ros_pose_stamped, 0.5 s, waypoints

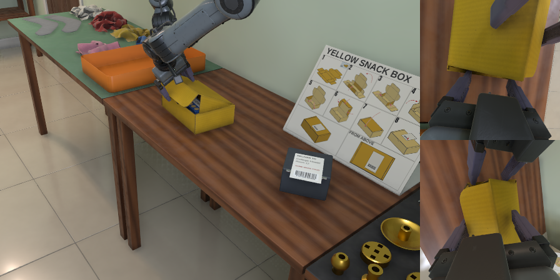R 228 23 106, 47 28 -84, 87 3 50, 94. L 262 125 79, 1 -36 -93, -100 -2 -1, 80. Base. Camera -334 -1101 666, 45 73 -52, 86 -51 4
right_pose: {position: {x: 0.2279, y: 0.0232, z: 0.1064}, orientation: {x: 0.639, y: 0.714, z: 0.273, w: 0.086}}
right_gripper: {position: 0.0940}
left_pose: {position: {x: 0.2618, y: 0.1254, z: 0.0785}, orientation: {x: 0.703, y: -0.688, z: 0.133, w: 0.125}}
left_gripper: {position: 0.0801}
base: {forward: 0.0000, left: 0.0000, turn_left: 0.000}

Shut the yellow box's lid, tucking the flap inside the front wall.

right_pose: {position: {x: 0.2444, y: 0.0236, z: 0.1107}, orientation: {x: 0.636, y: 0.715, z: 0.278, w: 0.088}}
left_pose: {position: {x: 0.2618, y: 0.1265, z: 0.0679}, orientation: {x: 0.711, y: -0.681, z: 0.124, w: 0.119}}
left_gripper: {position: 0.0805}
